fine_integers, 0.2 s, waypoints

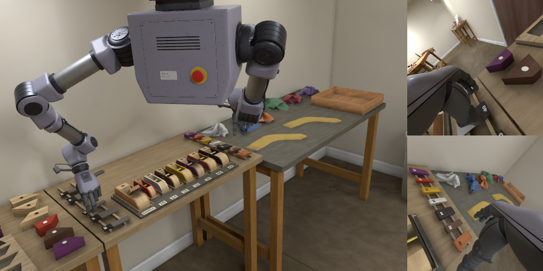R 627 -9 1017, -6 4 -100, 99 -11 -6, 96, tips 15 -12 123, 26 105 124, 5 106 125, -16 106 122, -40 102 103. L -12 459 929, -1 0 -100, 63 77 0, 49, tips 15 -15 124, 23 -79 125, 5 -79 125, -11 -40 66, -27 -38 59. Base. Camera -1018 -349 1698, 88 28 -39, 28 -96 -6
62732,-906,101708,-22848,-20511,185,9600,1504,-1205,12307,2592,10542,12444,500,10633,12532,-1610,10619,12174,-3972,10202,10318,-1178,45899,92936,-10513,-29527,4,4855,1517,-1506,12427,2335,-7862,12538,500,-7860,12530,-1134,-4042,6560,-2709,-3783,5921,0,0,0

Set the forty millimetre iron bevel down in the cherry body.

62760,-895,101725,-22852,-20514,180,9600,1499,-1201,12307,2592,10539,12445,500,10631,12533,-1610,10615,12175,-3972,10200,10320,-1077,45578,92440,-10812,-29442,-60,4884,1521,-1477,12430,2334,-7943,12539,500,-7844,12541,-1154,-4039,6570,-2745,-3816,5915,10,1,0
